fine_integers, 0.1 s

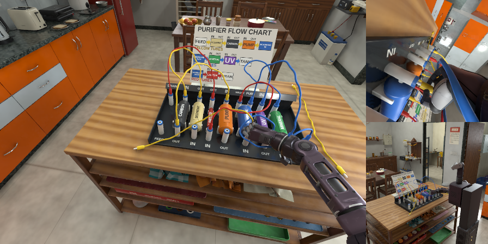R 630 -172 107, 93 19 -30, -18 98 4, 1, tips 13 31 89, 15 51 91, 5 38 53, -9 36 47, -18 35 43. Base. Head 10 46. Camera 130 12 607, 69 13 -72, 18 -98 0
63022,-17197,10733,-1445,18757,1637,80,1341,3104,8924,1508,5138,9079,545,3750,5310,-870,3610,4688,-1823,3478,4296,0,0,0,1786,7977

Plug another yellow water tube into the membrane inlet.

62888,-17427,9780,-1457,18805,1622,0,1738,4829,7844,1897,3341,7899,546,3758,5311,-897,3550,4725,-1792,3476,4303,2,-3,-1,1780,7977
